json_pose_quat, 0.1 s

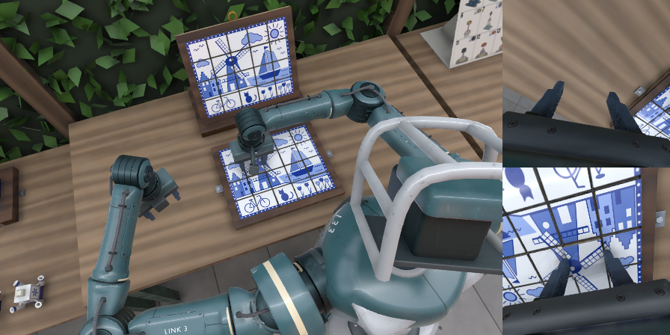R 419 95 36, 0 0 -100, 17 99 0, 54. L 387 367 110, 1 0 -100, 24 -97 0, 69. Base. Camera 37 261 864, 40 -17 -90, -46 -89 -4
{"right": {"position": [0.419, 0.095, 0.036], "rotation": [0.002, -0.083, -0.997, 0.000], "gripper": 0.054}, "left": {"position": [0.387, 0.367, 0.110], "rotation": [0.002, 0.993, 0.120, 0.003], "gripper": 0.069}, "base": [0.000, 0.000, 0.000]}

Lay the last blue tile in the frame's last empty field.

{"right": {"position": [0.419, 0.095, 0.033], "gripper": 0.046}}
